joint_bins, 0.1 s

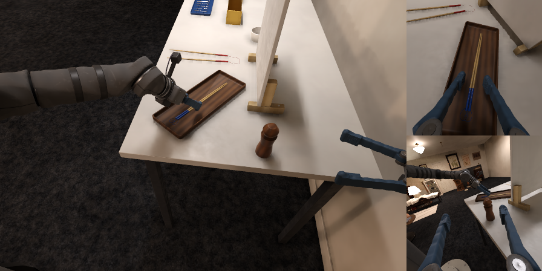R joints 32 48 -38 92 -66 73 -97, 520 -135 167, 5 99 -15, 99 -7 -10, 124. L joints 59 58 -77 96 -139 48 -162, 659 311 44, 61 -21 -76, -29 -96 2, 46. Camera 121 40 595, 59 24 -77, 40 -92 1

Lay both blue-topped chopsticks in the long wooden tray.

128 128 128 128 128 128 128 255 131 134 132 137 130 136 137 129
